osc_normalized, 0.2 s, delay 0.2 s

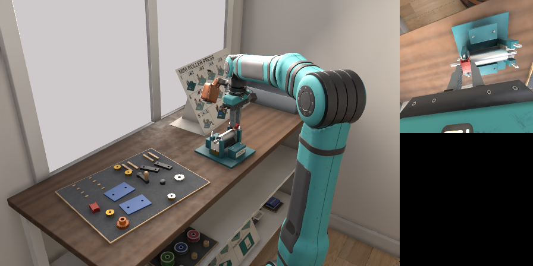R 392 -416 113, -1 0 -100, 30 95 0, 20. Camera 32 795 740, 34 -81 -47, -92 -39 2

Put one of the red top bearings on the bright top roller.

[0.000, 0.000, -0.013, 0.000, 0.000, 0.000, 0.99]
